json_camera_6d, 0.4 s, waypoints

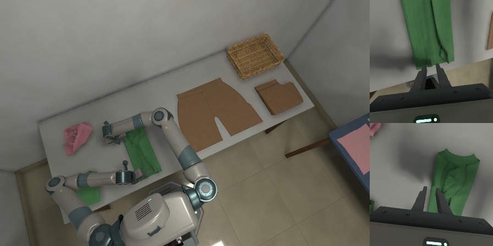R -439 129 1477, 0 31 95, 90 -41 13, 29. L -279 349 1404, 23 20 95, 87 -47 -12, 30. Base. Camera 1519, 3 -33 -94
{"right": {"position": [-0.439, 0.129, 1.477], "rotation": [-0.431, -0.856, 0.284, 0.902, -0.410, 0.132], "gripper": 0.029}, "left": {"position": [-0.279, 0.349, 1.404], "rotation": [-0.426, -0.859, 0.286, 0.874, -0.472, -0.115], "gripper": 0.030}, "base": [0.000, 0.000, 0.000]}

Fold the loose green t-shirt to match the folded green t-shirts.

{"right": {"position": [-0.439, 0.131, 1.464], "rotation": [-0.431, -0.854, 0.291, 0.902, -0.398, 0.168], "gripper": 0.029}, "left": {"position": [-0.288, 0.350, 1.393], "rotation": [-0.426, -0.857, 0.290, 0.890, -0.454, -0.037], "gripper": 0.030}, "base": [0.000, 0.000, 0.000]}
